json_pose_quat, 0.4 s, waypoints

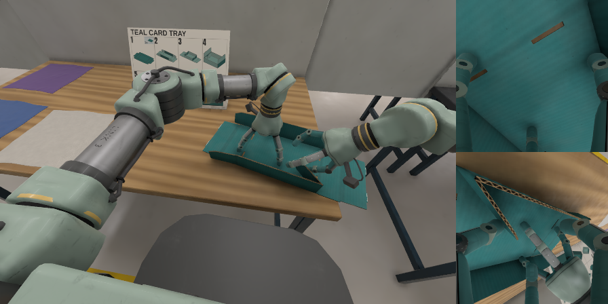R 460 -128 879, 16 62 -77, 19 74 64, 80, tips 0 -48 147, 42 24 147, -41 24 147. L 548 -28 815, 0 0 -100, 97 -25 0, 142, tips 0 82 147, 71 -41 147, -71 -41 147. Base. Head 10 48. Camera 100 12 1278, 65 12 -75, 18 -98 0
{"right": {"position": [0.460, -0.128, 0.879], "rotation": [0.044, 0.117, 0.933, 0.338], "gripper": 0.080, "thumb": [0.000, -0.048, 0.147], "index": [0.042, 0.024, 0.147], "middle": [-0.041, 0.024, 0.147]}, "left": {"position": [0.548, -0.028, 0.815], "rotation": [0.000, 0.792, 0.611, 0.001], "gripper": 0.142, "thumb": [0.000, 0.082, 0.147], "index": [0.071, -0.041, 0.147], "middle": [-0.071, -0.041, 0.147]}, "base": [0.000, 0.000, 0.000], "head": [0.182, 0.844]}

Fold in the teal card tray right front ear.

{"right": {"position": [0.466, -0.163, 0.879], "rotation": [0.046, 0.124, 0.932, 0.337], "gripper": 0.081, "middle": [-0.042, 0.024, 0.147]}, "left": {"position": [0.547, -0.026, 0.803], "rotation": [0.001, 0.793, 0.609, 0.000], "gripper": 0.134, "thumb": [0.000, 0.080, 0.148], "index": [0.065, -0.035, 0.150], "middle": [-0.065, -0.038, 0.149]}}
